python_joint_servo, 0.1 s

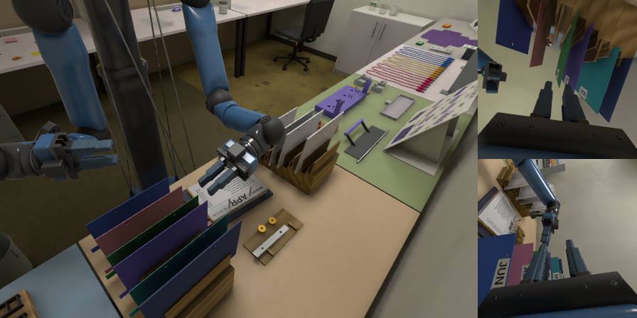R joints 52 -3 127 101 -106 35, 385 -266 270, 54 84 0, 0 0 100, 32. L joints -15 24 88 72 -81 -58, 557 -128 204, 1 -97 -23, 99 4 -11, 21. Torso joints 675. Base. Camera 869 -364 656, -50 53 -68, 70 72 5
right.servo_j([0.912, -0.056, 2.219, 1.764, -1.853, 0.619])
right.gripper.move(0.032)
left.servo_j([-0.262, 0.419, 1.533, 1.248, -1.408, -1.021])
left.gripper.move(0.021)
torso.move(0.675)
base.move(0.000, 0.000, 0.000)

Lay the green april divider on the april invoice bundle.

right.servo_j([0.913, -0.057, 2.220, 1.766, -1.854, 0.619])
left.servo_j([-0.258, 0.441, 1.504, 1.230, -1.426, -1.072])
